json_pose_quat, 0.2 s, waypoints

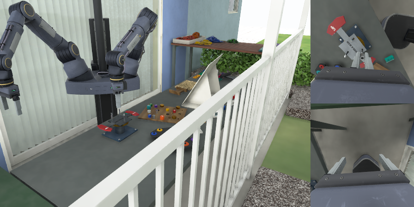R 480 -422 130, 0 0 -100, -69 -73 0, 103. L 531 70 138, 0 0 -100, -100 -4 0, 13. Base. Camera 1619 34 597, -90 18 -39, 20 98 0
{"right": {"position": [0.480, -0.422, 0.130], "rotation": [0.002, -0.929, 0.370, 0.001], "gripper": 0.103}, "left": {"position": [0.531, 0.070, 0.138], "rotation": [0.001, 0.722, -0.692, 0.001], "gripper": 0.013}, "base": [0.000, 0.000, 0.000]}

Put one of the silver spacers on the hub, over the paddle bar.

{"right": {"position": [0.480, -0.421, 0.130]}, "left": {"position": [0.531, 0.073, 0.128], "rotation": [0.001, 0.722, -0.692, 0.002], "gripper": 0.000}}
